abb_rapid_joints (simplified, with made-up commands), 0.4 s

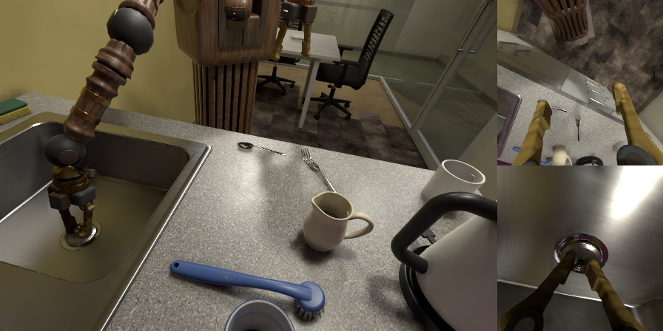R joints 71 26 -35 45 -99 31 143, 442 -635 763, 20 -20 -96, 70 71 0, 19. L joints 114 13 72 102 110 74 -97, 404 1 1119, 0 0 -100, 0 100 0, 100. Torso joints 516. Camera 952 -508 1309, -62 46 -64, 53 84 8
T_ROB_R: MoveAbsJ [71.3,25.9,-34.6,44.9,-99.1,31.0,143.4], v10, fine, tool0;
T_ROB_R: g_MoveTo 19.2;
T_ROB_L: MoveAbsJ [113.7,13.1,72.5,102.2,110.0,74.5,-97.1], v10, fine, tool0;
T_ROB_L: g_MoveTo 100.0;
Set_torso [515.8];

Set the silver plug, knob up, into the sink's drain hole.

T_ROB_R: MoveAbsJ [72.3,25.9,-34.3,46.3,-98.7,30.8,142.0], v20, fine, tool0;
T_ROB_R: g_MoveTo 34.5;
